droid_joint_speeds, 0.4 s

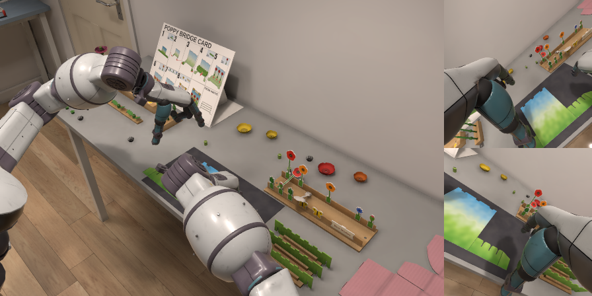R joints 122 30 -83 121 53 -87 77, 669 69 93, 1 0 -100, 98 22 1, 85, tips 21 -14 152, 22 129 153, 9 55 93. L joints 111 63 -48 126 69 -97 53, 658 270 244, 0 0 -100, -100 0 0, 85, tips 22 14 152, 22 -129 153, 8 -54 93. Torso joints 290. Base. Camera 322 -577 922, 37 67 -64, 85 -52 -4

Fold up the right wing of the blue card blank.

[-0.01, -0.01, 0.00, 0.00, -0.01, 0.00, 0.00, 0.31, 0.000, 0.004, 0.000, -0.002, -0.023, 0.005, 0.000, 0.000, 0.000, -0.03, 0.02, 0.00, 0.00, -0.01, 0.04, -0.03, 0.32, 0.000, -0.004, 0.000, 0.000, 0.023, 0.005, 0.000, 0.000, 0.000, 0.000, 0.000, 0.000, 0.000]
